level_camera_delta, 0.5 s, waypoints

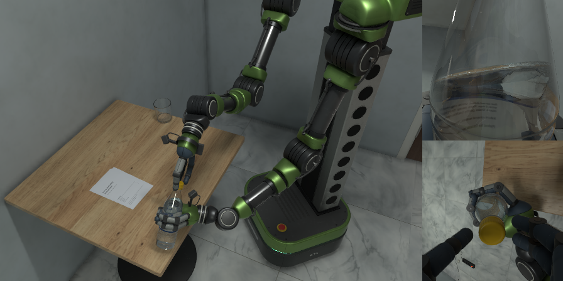R -119 799 694, -26 86 -44, 20 49 85, 45, tips 0 -32 146, 12 30 147, -12 30 147. L -189 878 617, -73 -47 -49, -63 22 74, 0, tips 0 0 138, 12 -3 133, -12 -3 133. Camera 1031, -2 67 74, 100 3 0

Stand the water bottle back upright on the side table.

R499501500500500500501t500500500i500500500m500500500 L500499500500500499500t500475481i500518486m500518486
